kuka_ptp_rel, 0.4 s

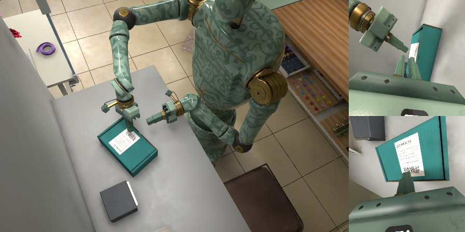R joints 99 18 -103 86 109 -57 70, 550 32 117, 15 46 -88, 23 -88 -42, 0. L joints 18 18 -62 121 -36 -78 -2, 461 39 115, 99 -8 -9, -9 3 -100, 12. Torso joints 290. Base. Camera 688 478 1117, -30 -36 -88, -85 51 8

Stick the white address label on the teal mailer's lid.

R: PTP_REL {A1 4.84, A2 10.63, A3 1.53, A4 7.85, A5 6.04, A6 -4.77, A7 -2.42}
R: GRIP(73.8)
L: PTP_REL {A1 1.63, A2 -12.65, A3 14.49, A4 10.41, A5 37.27, A6 -22.80, A7 -15.21}
L: GRIP(64.6)
